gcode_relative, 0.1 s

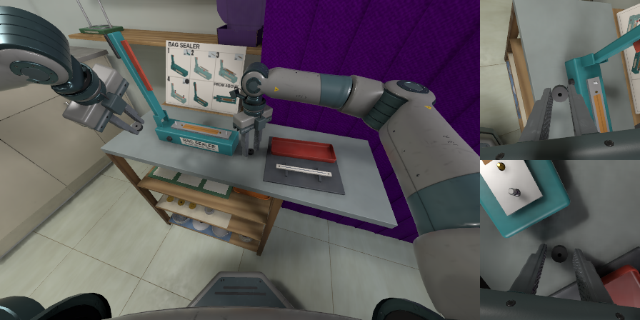R 583 -34 21, 0 0 -100, 61 -79 0, 44. L 528 317 169, 52 9 -85, 83 -31 47, 26. Base. Camera 135 2 449, 68 1 -74, 1 -100 0

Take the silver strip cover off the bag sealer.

T1 G91 G1 X0.0 Y0.3 Z10.9 A0.2 B-0.1 C0.2 S44.1
T2 G91 G1 X0.0 Y0.0 Z0.0 A0.0 B0.0 C0.0 S0.0
